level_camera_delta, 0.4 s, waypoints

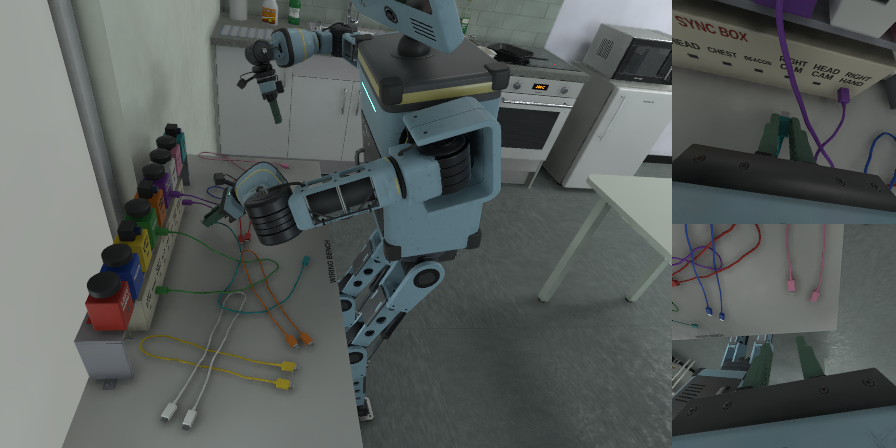R -118 592 1286, 35 91 -23, -6 27 96, 34. L -263 744 911, -71 70 -5, -8 -1 100, 15. Base. Camera 798, 8 62 78, 99 -13 0

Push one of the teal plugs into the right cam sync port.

R500501500500500500500 L467509497500497500485 B500500500
